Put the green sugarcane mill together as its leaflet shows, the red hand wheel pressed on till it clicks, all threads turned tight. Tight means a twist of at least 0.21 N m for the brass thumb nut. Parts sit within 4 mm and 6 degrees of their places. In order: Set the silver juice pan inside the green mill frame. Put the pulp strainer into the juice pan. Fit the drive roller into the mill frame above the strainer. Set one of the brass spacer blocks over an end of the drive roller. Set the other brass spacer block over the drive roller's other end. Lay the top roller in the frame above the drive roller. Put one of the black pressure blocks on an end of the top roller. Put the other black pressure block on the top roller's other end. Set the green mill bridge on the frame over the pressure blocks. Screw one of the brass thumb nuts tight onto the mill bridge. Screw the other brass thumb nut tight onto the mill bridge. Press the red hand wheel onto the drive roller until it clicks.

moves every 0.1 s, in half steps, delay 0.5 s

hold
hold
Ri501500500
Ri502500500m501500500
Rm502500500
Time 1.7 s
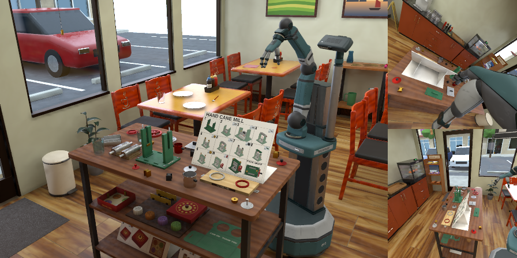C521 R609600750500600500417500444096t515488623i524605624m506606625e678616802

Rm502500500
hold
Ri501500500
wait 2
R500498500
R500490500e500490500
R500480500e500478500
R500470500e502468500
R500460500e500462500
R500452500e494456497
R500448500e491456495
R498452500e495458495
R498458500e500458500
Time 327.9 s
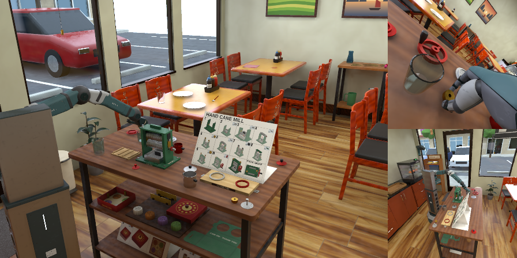C521 R431718755501600500573500568014t515527625i515568626m506543574e356620681

Rm500500497
Rm500500497
hold
R500498500m500500497
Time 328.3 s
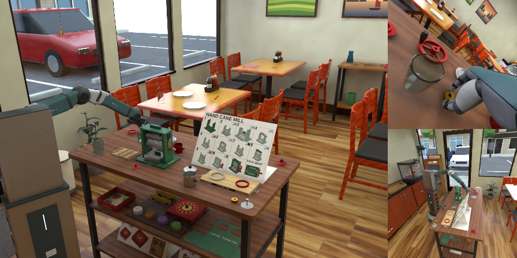C521 R431718755501600500573500568012t515528624i516567625m506544571e356620681

R500484500
R498468500m500500497
R495448495
R491434491
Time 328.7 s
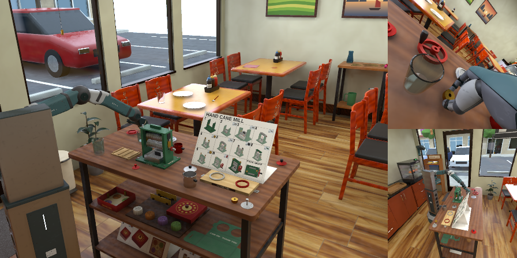C521 R431718755501600500573500568011t515529624i515567625m506544567e356620681

R484434484m500501499
R477442477500502502500
R473450474
R475452476
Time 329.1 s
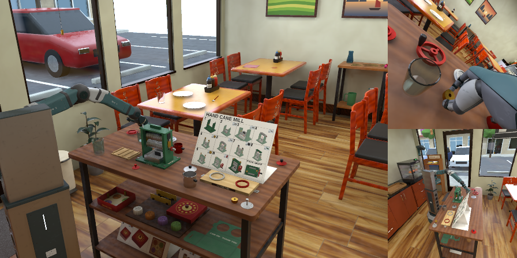C521 R430712755501600500573500568011t515529624i515567625m506544564e355616681

R475452476
R473448472
R469434460
R469420447500502500500
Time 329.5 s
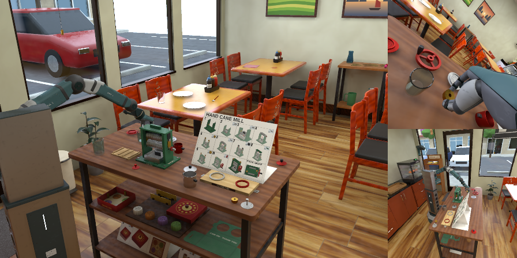C521 R426699751500600500574500568012t515529624i515567625m506545563e351602677

R476414436500506500500
R489418428500508502500
R507424420498512502500
R519432418500514502500
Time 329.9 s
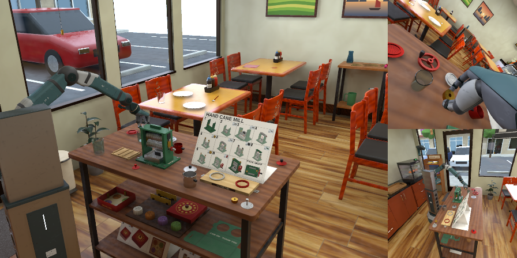C521 R420688744500600500574500568012t515529624i515567625m506545563e345590671

R523448432500512502500
R521466448498510502500
R520476458498508502500
R517478462500508500500
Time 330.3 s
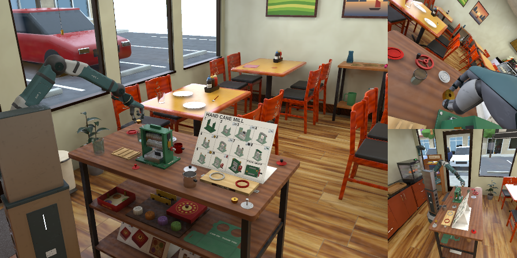C521 R418671730501600500577499563012t515529624i515567625m506545563e337576659

R515478464500506500500
R517478464500506500500
R519480460500508500500
R520486456500510500500
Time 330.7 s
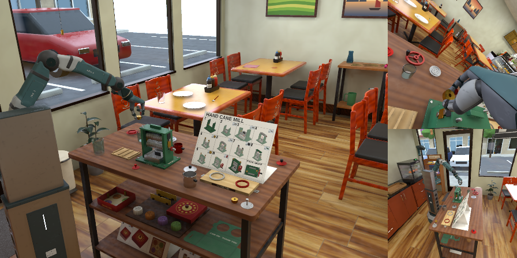C521 R422662718500600500582500557012t515529624i515567625m506545563e335571653

R517510460500508500500
R514534470500506500500
R508536483
R503520494
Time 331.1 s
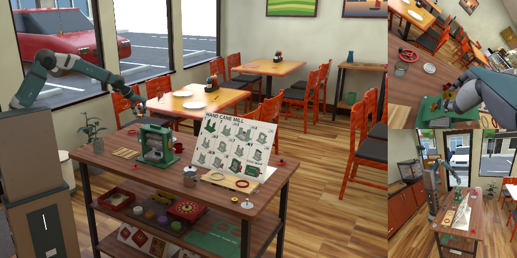C521 R425658710500600500585500552012t515529624i515567625m506545563e334569649

R500506498
hold
R500500500
R500500500
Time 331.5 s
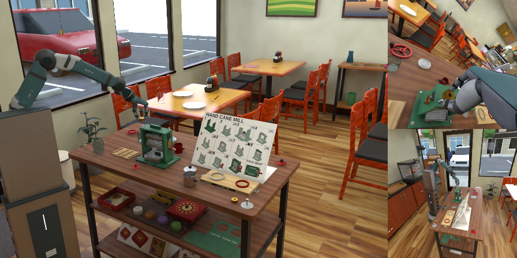C521 R428663704500600501588500548012t515529624i515567625m506545563e336570648

hold
hold
R500502500
R498506500500500498500t503517495
R498510502
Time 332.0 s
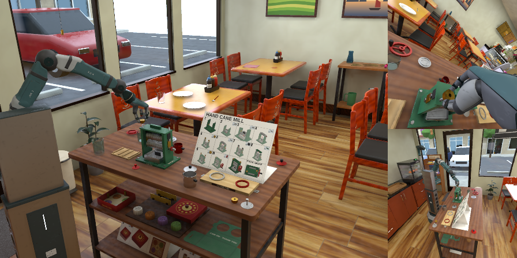C521 R428664704500600501588500548012t515529624i515567625m506545563e336570648

R500510502
R500510500
R500508500
R498508500
R500512500
R500514500
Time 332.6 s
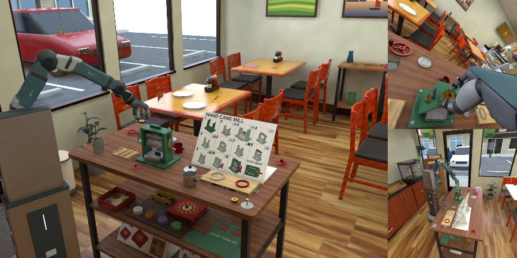C521 R428665704501600501587499549012t515529624i515567625m506545563e337571648

R500498500500500500500
hold
hold
hold
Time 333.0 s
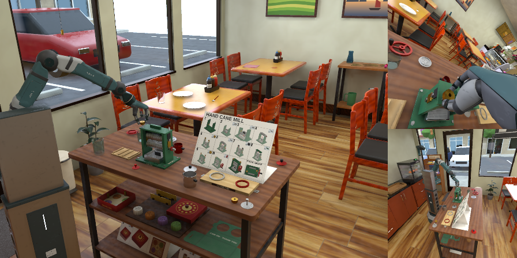C521 R428666704501600501587499549012t516529624i515567625m506545563e337571649

hold
hold
R500500498
R500502498500502502500
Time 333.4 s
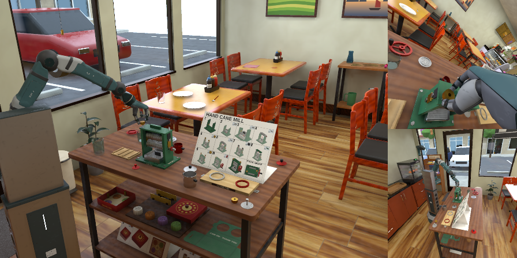C521 R428666704501600501587499549012t516529624i515566625m506545563e337571649

R500506500
R500508500
R498508500
R498508500
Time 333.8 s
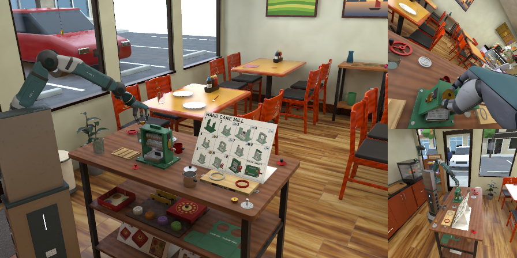C521 R428666704501600501587499549012t516529624i515566625m506545563e337571649

hold
R500506500
R498506500
hold
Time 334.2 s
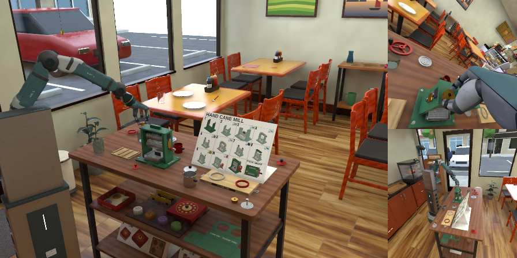C521 R428668704500600501588499548012t516529624i515566625m506545563e337571649

hold
R500500500
hold
hold
